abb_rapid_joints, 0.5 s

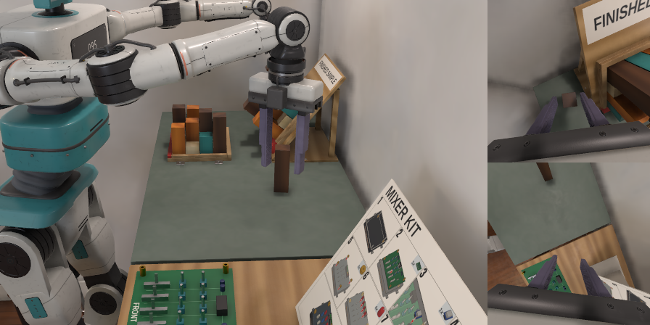R joints 100 24 -85 50 -89 103 -42, 606 -234 229, 0 0 -100, 93 -36 0, 58. L joints 91 69 -88 55 -85 73 -20, 562 604 146, 36 -3 -93, -9 -100 0, 58. Torso joints 394. Camera 663 -1207 675, -12 90 -42, 99 14 1
T_ROB_R: MoveAbsJ [100.0,23.9,-85.1,50.3,-88.6,102.8,-41.7], vmax, fine, tool0;
T_ROB_R: g_MoveTo 58.1;
T_ROB_L: MoveAbsJ [91.1,68.5,-87.7,55.0,-84.7,72.8,-19.8], vmax, fine, tool0;
T_ROB_L: g_MoveTo 57.6;
Set_torso [394.1];

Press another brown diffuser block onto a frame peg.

T_ROB_L: MoveAbsJ [86.9,68.4,-88.0,55.0,-83.4,68.5,-20.2], vmax, fine, tool0;
